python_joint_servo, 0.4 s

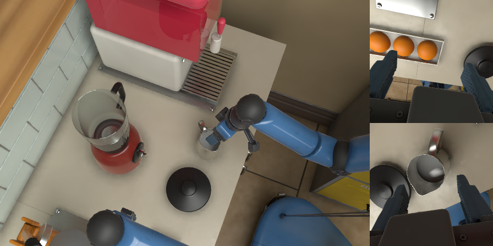R joints -4 14 108 2 -106 28, 551 -174 165, 27 5 -96, -36 -92 -15, 71. L joints 0 49 66 0 -115 0, 682 215 252, 0 0 -100, 0 -100 0, 94. Torso joints 820. Camera 510 218 1288, 13 -32 -94, -93 -37 0
right.servo_j([-0.071, 0.243, 1.893, 0.037, -1.857, 0.482])
right.gripper.move(0.071)
left.servo_j([-0.001, 0.859, 1.149, 0.001, -2.009, 0.002])
left.gripper.move(0.094)
torso.move(0.820)

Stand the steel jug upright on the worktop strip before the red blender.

right.servo_j([0.030, 0.190, 1.978, 0.149, -1.773, 0.144])
right.gripper.move(0.040)
